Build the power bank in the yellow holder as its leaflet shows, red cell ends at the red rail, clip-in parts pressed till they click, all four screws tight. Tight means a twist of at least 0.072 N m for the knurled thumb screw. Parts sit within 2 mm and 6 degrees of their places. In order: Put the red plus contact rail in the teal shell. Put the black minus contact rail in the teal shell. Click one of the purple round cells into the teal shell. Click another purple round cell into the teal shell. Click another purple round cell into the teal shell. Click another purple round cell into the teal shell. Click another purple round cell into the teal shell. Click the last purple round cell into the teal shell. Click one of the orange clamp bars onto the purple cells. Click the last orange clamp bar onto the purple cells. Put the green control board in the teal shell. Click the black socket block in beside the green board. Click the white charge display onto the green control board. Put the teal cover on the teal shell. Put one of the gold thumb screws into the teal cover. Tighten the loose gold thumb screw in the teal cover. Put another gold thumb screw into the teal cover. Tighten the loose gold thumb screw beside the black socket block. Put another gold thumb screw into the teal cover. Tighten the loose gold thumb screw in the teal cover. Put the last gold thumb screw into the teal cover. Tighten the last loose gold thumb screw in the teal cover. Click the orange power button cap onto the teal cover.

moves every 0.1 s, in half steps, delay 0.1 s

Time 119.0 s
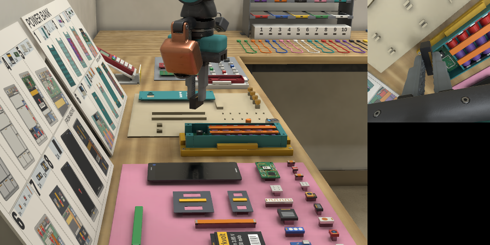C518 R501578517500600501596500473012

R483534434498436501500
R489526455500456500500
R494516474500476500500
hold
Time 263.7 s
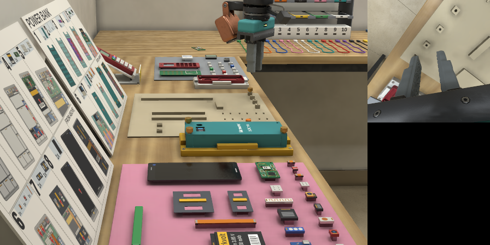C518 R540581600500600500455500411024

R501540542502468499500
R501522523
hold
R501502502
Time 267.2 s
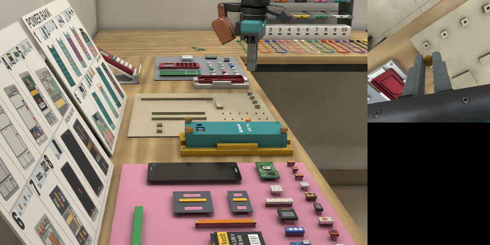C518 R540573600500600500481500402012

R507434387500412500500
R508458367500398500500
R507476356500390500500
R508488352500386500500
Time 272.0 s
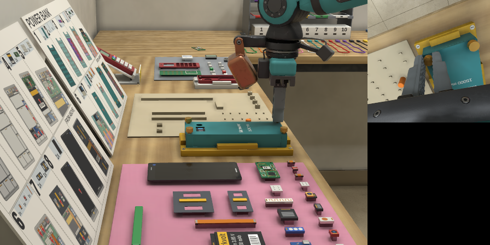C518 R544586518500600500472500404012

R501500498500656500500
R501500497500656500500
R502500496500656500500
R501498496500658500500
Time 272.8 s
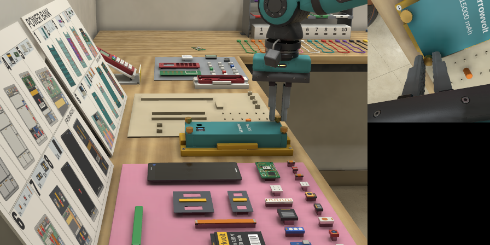C518 R544586518500600500406500534012

R501498496500656500500
R501498497498656501500
R500498497499656501500
R499498497499656502500
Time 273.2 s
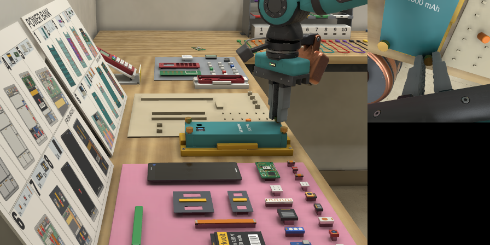C518 R544586518500600500470500595012

R502498496500628500500
R501498496500584500500
hold
hold
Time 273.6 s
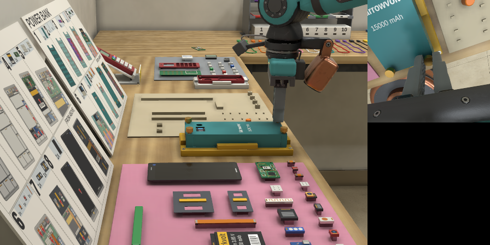C518 R544586518500600500514500599012

hold
hold
R500498498500502500510
R500498498500500500509
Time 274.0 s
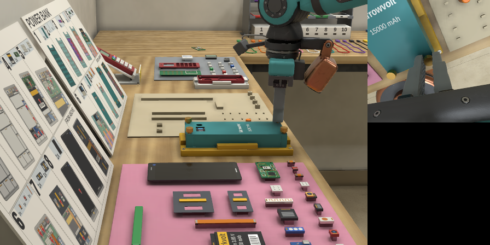C518 R544586518500600500517500599016

hold
R502498498
hold
R502498498500472500500
R502496498500428500500
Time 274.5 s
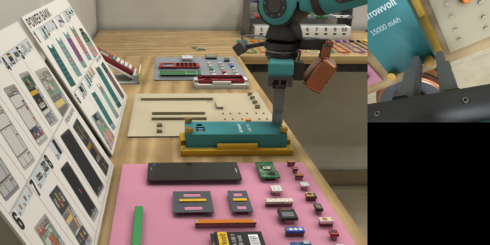C518 R544586518500600500515500599021

R502496498500386500500
R502496498500360500500
R502498498500350502500
R501498498499348502500
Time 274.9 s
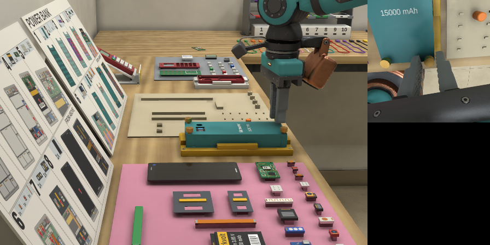C518 R544586518500600500453500588021

R501498498500346500500
R501496498502346501500
R502496499501344502500
R503496496501346502500
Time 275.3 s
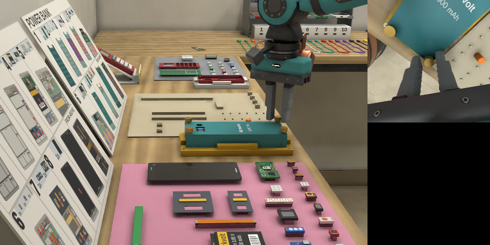C518 R544586518500600500407500536021

R501496498500346500500
R502498498502346500500
R502498498502344500500
R503498499502344501500
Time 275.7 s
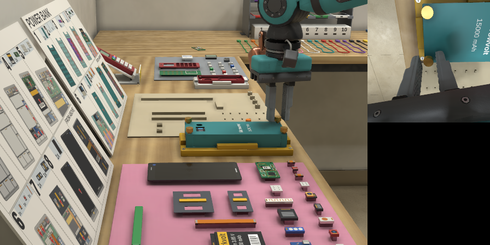C518 R544586518500600500410500457021

R501496498500344500500
R501496499500346500500
R500496497500346500500
R501498497500346500500
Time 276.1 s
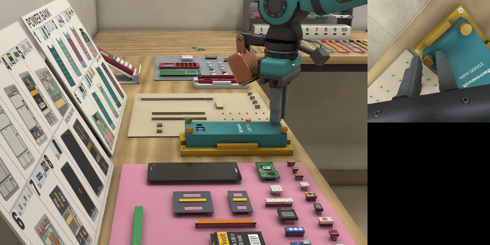C518 R544586518500600500470500404021

R502498498500346500500
R502498498500346500500
R502496498500344500500
R503496499500344500500
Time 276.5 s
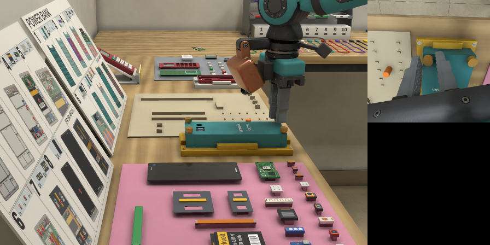C518 R544586518500600501549500413021

R501496498500344500500
R501498499500346500500
R501498497500346500500
R501498497500346500500
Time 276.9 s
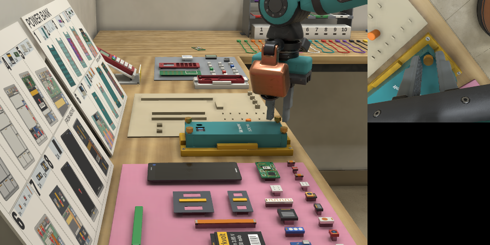C518 R544586518500600500597500476021

R502496498500358500500
R502496498500400500500
R501496498500444500479
hold
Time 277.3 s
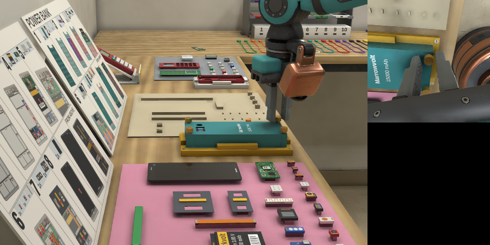C518 R544586517499600500589501546018

R501498498
hold
R501498498500512500500
R501498498500554500500
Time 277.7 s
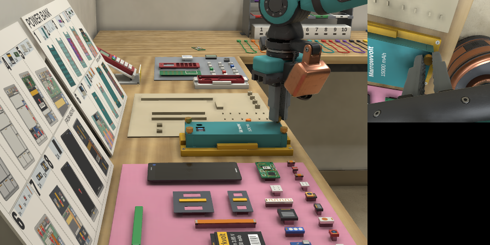C518 R544586518500600500588501548012

R501498498500598500500
R501498498500632500500
R501498498500646500500
R500498498500652500500
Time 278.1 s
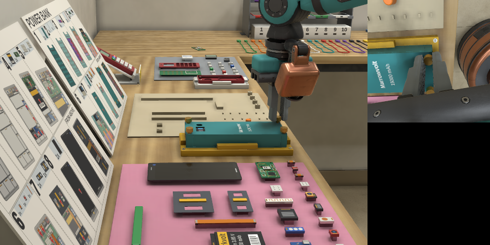C518 R544586518500600500600500503012

R502498498500654500500
R501498498500654500500
R502498499500654500500
R502498499499654498500
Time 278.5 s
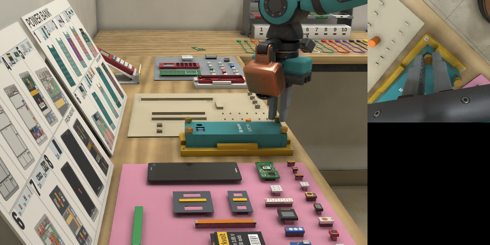C518 R544586518500600500564501423012

R501498498498656499500
R502498496500656500500
R503498497500656500500
R502498496500654500500
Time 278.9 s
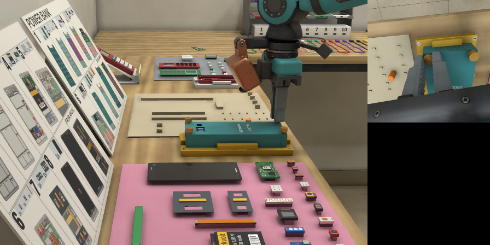C518 R544586518500600500497500400012

R502498498500654500500
R503498497500654500500
R502498496500656500500
R502498496500656500500
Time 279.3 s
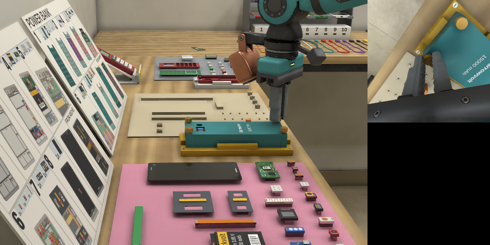C518 R544586518500600500425500433012

R502498497500656500500
R502496496500654500500
R501496496500654500500
R500496496500654500500
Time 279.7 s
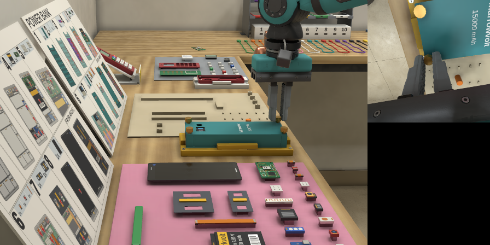C518 R544586518500600500402500519012

R501496496500654500500
R500496496498654501500
R499498496498656501500
R500498497499656501500
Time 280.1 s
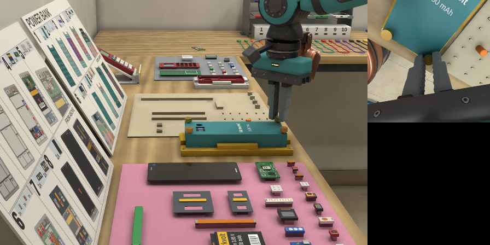C518 R544586518500600500447500585012

R500496496499652502500
R500496496500618500500
R499496496500574500500
hold
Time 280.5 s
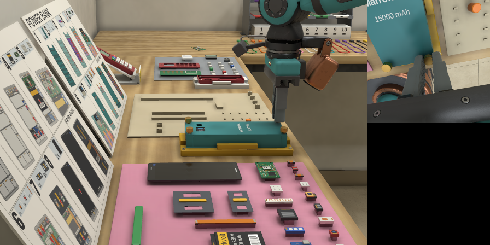C518 R544586518500600500508500600012

hold
hold
hold
R502498498500500500500
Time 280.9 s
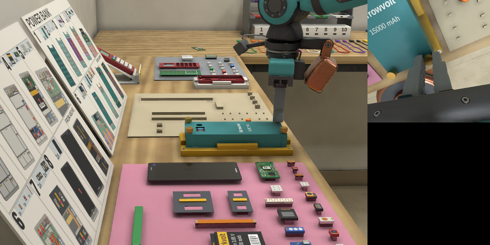C518 R544586518500600500518500598012

hold
hold
hold
R502498498500500500500
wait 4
R502498498500500500510
R502498498500500500509
hold
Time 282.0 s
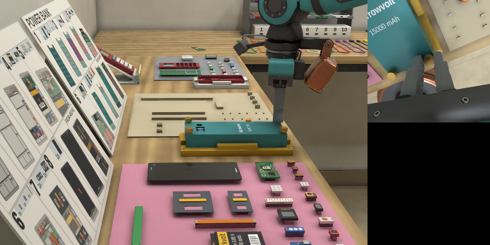C518 R544586518501600500518500598022

hold
R502496498500482502500
R500496498500446502500
R500496498500410502500
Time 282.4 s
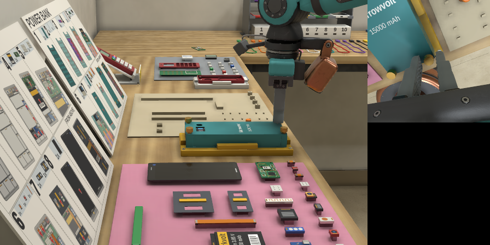C518 R544586518500600500510500599021

R500496498500382500500
R500498498500364500500
R500498498500354500500
R501498498500348500500
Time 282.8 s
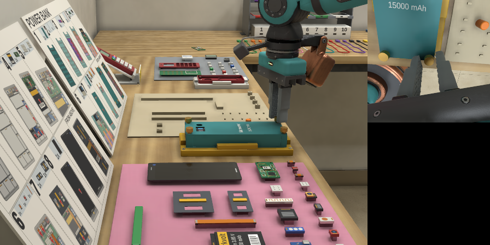C518 R544586518500600500447500585021

R501498498502346501500
R501496499501346501500
R502496496501346502500
R501496497500346500500
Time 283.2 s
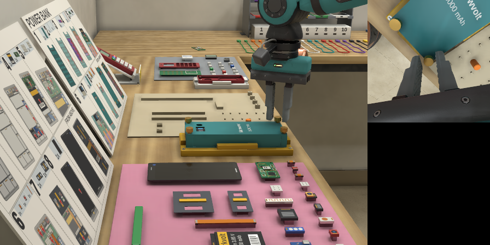C518 R544586518500600500402500520021

R502498498500346500500
R502498498500344500500
R502498498500344500500
R503498499502344501500
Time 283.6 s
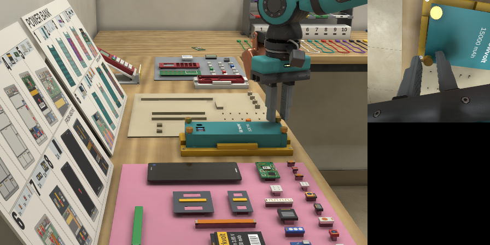C518 R544586518500600500418500442021

R501498498502346501500
R501498499501346501500
R501498497500346500500
R501498497500346500500
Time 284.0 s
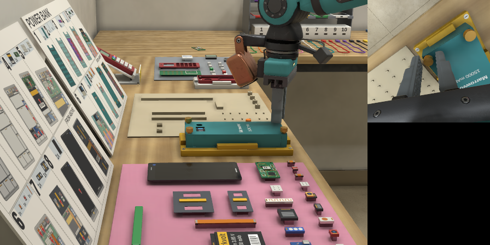C518 R544586518500600501486501401021

R502498498500346500500
R502498498500344500500
R502496499500344500500
R501496498500344500500
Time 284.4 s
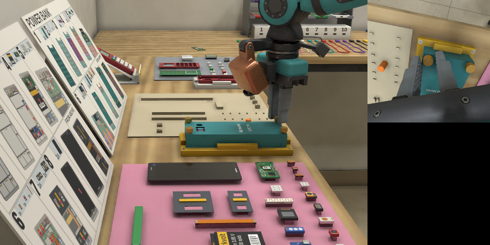C518 R544586518500600501563501422021

R501496498500346500500
R502498499500346500500
R502498499500346500500
R501498498500346500500
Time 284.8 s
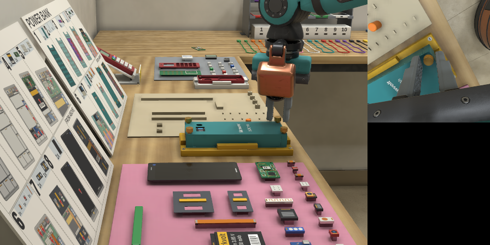C518 R544586518499600500600501503021

R500498498500370500500
R500498498500412500500
R501498498501454498479
hold
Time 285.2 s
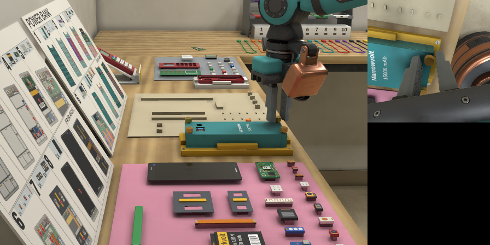C518 R544586518500600500588500547013

hold
R501498498500500500500
R501498498500526500500
R501498498500570500500
